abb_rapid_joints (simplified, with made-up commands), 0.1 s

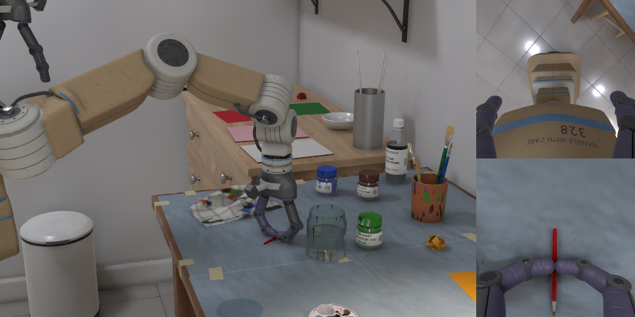R joints 114 11 131 63 56 36 116, 476 -494 758, 0 0 -100, 25 97 0, 0, tips 0 -9 130, 0 7 131. L joints 154 -17 -129 56 81 105 43, 283 -24 1089, 0 0 -100, 0 -100 0, 126, tips 0 75 146, 0 -74 147. Torso joints 337. Camera -699 -1101 1359, 82 48 -31, 50 -86 -1
T_ROB_R: MoveAbsJ [114.3,11.2,131.0,62.7,56.3,36.1,116.2], v10, fine, tool0;
T_ROB_R: g_MoveTo 0.0;
T_ROB_R: Set_thumb [0.0,-9.2,129.7];
T_ROB_R: Set_index [0.0,6.8,130.5];
T_ROB_L: MoveAbsJ [153.8,-16.5,-129.0,55.6,81.4,104.7,42.5], v10, fine, tool0;
T_ROB_L: g_MoveTo 126.1;
T_ROB_L: Set_thumb [0.0,74.6,146.0];
T_ROB_L: Set_index [0.0,-74.1,146.5];
Set_torso [337.0];

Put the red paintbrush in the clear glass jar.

T_ROB_R: MoveAbsJ [114.8,11.1,130.8,63.0,56.6,36.3,116.1], v20, fine, tool0;
T_ROB_R: Set_thumb [0.0,-6.3,127.9];
T_ROB_R: Set_index [0.0,1.3,127.9];
T_ROB_L: MoveAbsJ [153.8,-16.5,-129.0,55.6,81.3,104.7,42.5], v10, fine, tool0;
